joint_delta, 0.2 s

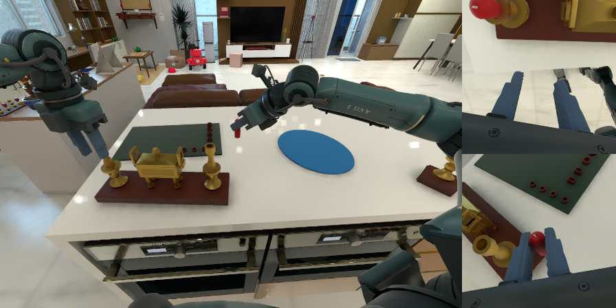R joints 91 67 -82 116 -104 53 26, 534 -224 227, 65 35 -67, 47 -88 0, 16. L joints 105 25 -95 71 -77 97 11, 549 140 224, 0 0 -100, -57 -82 0, 38. Torso joints 444. Base. Head -22 38. Camera 109 -32 485, 73 -29 -62, -37 -93 0

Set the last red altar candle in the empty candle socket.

R531445494508539507480493 B500500500
